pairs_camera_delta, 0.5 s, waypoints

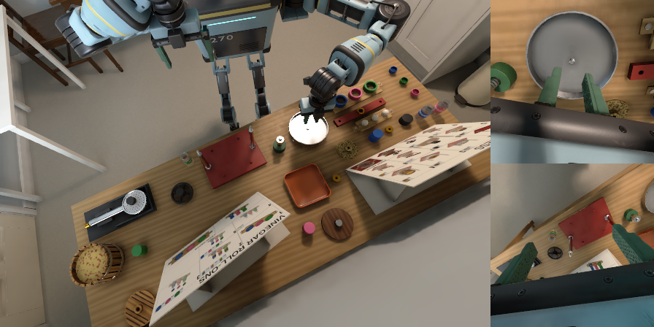R -154 -288 616, 9 35 93, 99 -15 -4, 110. L 257 -170 868, 8 35 93, 99 -14 -3, 32. Base. Camera 851, -9 -35 -93

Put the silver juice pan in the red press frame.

R: position x=+0 y=+0 z=+0 | L: position x=+4 y=+22 z=+57 rotation rx=-0.1 ry=+0.0 rz=+0.0
